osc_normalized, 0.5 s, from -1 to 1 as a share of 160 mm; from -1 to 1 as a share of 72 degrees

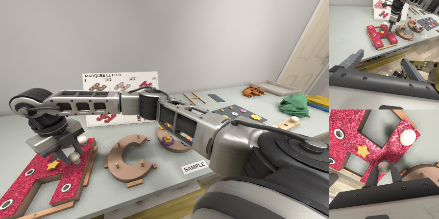R 496 -2 69, 0 0 -100, 37 -93 0, 31. L 348 326 221, 41 -72 -56, -87 -50 0, 110. Base. Head -44 32. Camera 104 -63 405, 61 -59 -52, -70 -72 0

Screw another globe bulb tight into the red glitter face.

[0.001, 0.000, -0.003, -0.002, -0.007, -0.782, 0.47, 0.000, 0.000, 0.000, 0.000, 0.000, 0.000, -1.00, 0.000, 0.000, 0.000, 0.000, 0.000]
